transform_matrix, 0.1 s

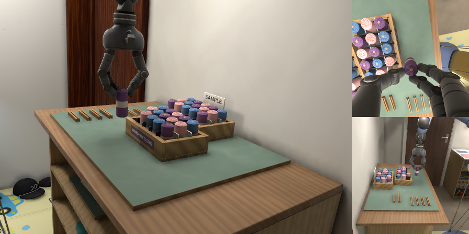R 576 -77 168, -1 -1 -100, -100 -6 1, 17, tips 0 -23 176, 15 26 178, -15 7 176. Base. Camera 479 -918 339, 29 92 -28, 96 -28 8
matrix: 0.057 -0.998 -0.010 0.576 -0.998 -0.056 -0.011 -0.077 0.010 0.010 -1.000 0.168; gripper: 0.017; thumb: 0.000 -0.023 0.176; index: 0.015 0.026 0.178; middle: -0.015 0.007 0.176
base: 0.000 0.000 0.000

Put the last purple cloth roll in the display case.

matrix: 0.424 -0.906 -0.001 0.594 -0.905 -0.424 -0.021 -0.063 0.019 0.010 -1.000 0.187; gripper: 0.001; thumb: 0.000 -0.016 0.174; index: 0.015 0.016 0.175; middle: -0.015 0.004 0.175
